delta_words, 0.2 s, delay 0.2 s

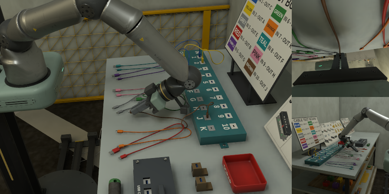R -70 624 863, -80 59 11, -15 -2 -99, 5. Camera 656, -3 55 83, 100 5 0

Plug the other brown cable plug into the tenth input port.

R right 53 up 75 near 23 tipnear 15 cw 7 tipright 10 close 5
